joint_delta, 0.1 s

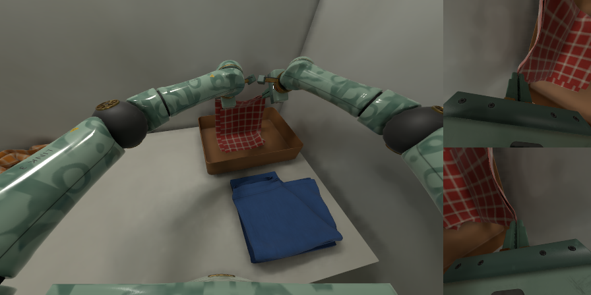R joints 90 29 -82 63 80 -57 -48, 751 -192 219, 68 19 -71, 69 15 71, 2. L joints 90 -3 -82 53 63 -82 4, 713 -16 221, 71 4 -71, -70 -15 -70, 2. Torso joints 320. Base. Head 0 49. Camera 152 0 553, 66 0 -75, 0 -100 0

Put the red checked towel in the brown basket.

R486479501462474535485498 L490488490461469548482498 B500500500
